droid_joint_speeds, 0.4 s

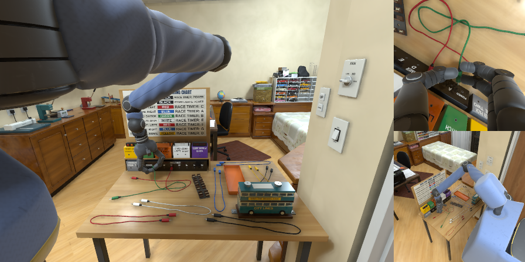R joints 94 33 -119 106 -71 -15 50, 738 -225 68, 14 -18 -97, -35 91 -22, 3, tips 0 -14 159, 15 10 160, -15 13 161. Torso joints 792. Base. Camera -122 -425 556, 95 -4 -31, -5 -100 -2

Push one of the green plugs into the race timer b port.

[-0.14, -0.10, 0.02, -0.37, -0.17, 0.08, 0.65, 1.00, 0.000, 0.000, 0.000, 0.000, 0.000, 0.000, 0.000, 0.000, 0.000, -0.001, 0.000, 0.000, 0.000]
